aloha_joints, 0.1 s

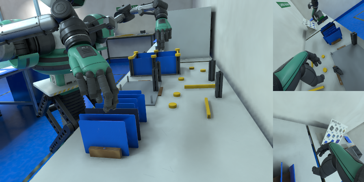R joints 105 52 -87 99 -117 80 -117, 604 -225 1010, 1 1 -100, 97 -26 0, 42, tips 15 18 125, 24 75 125, 6 76 126, -10 40 66, -21 39 60. L joints 52 113 -34 122 133 -61 -39, 378 331 1040, -1 -1 -100, -63 77 0, 36, tips 15 -21 124, 24 -72 125, 6 -72 125, -10 -40 66, -21 -39 60. Torso joints 217. Base. Camera 947 -470 1184, -65 68 -35, 74 66 -10
[0.908, 1.975, -0.595, 2.130, 2.324, -1.056, -0.680, 0.37, 0.015, -0.021, 0.124, 0.024, -0.072, 0.125, 0.006, -0.072, 0.125, -0.010, -0.040, 0.066, -0.021, -0.039, 0.060, 1.841, 0.908, -1.512, 1.727, -2.050, 1.393, -2.038, 0.44, 0.015, 0.018, 0.125, 0.024, 0.075, 0.125, 0.006, 0.076, 0.126, -0.010, 0.040, 0.066, -0.021, 0.039, 0.060, 0.217, 0.000, 0.000, 0.000]

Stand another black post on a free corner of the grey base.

[1.002, 1.817, -0.665, 2.007, 2.124, -1.122, -0.451, 0.37, 0.015, -0.022, 0.124, 0.024, -0.072, 0.125, 0.006, -0.072, 0.125, -0.010, -0.040, 0.066, -0.021, -0.039, 0.060, 1.841, 0.904, -1.513, 1.722, -2.053, 1.397, -2.031, 0.44, 0.015, 0.018, 0.125, 0.024, 0.075, 0.125, 0.006, 0.076, 0.126, -0.010, 0.040, 0.066, -0.021, 0.039, 0.060, 0.217, 0.000, 0.000, 0.000]
